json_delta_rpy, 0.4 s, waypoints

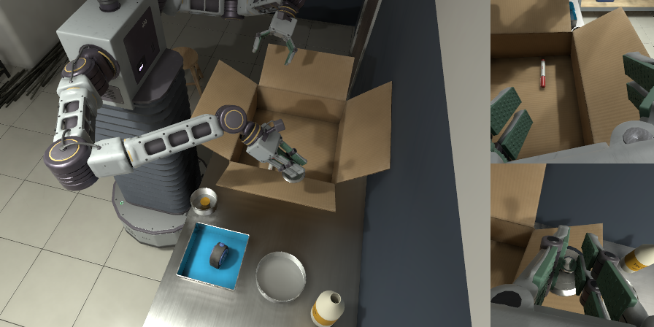R 729 -357 1199, 82 -3 -57, -3 -100 0, 18. L 564 70 1223, -14 -79 -59, -95 -5 30, 112. Camera 734 -958 1997, -15 58 -80, 97 25 1

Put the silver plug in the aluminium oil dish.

{"right": {"position": {"x": -2.9, "y": -96.8, "z": -7.5}, "rotation": {"roll": 0.2, "pitch": -0.4, "yaw": -4.6}, "grip": 0.00}, "left": {"position": {"x": 0.0, "y": 0.0, "z": -0.1}}}
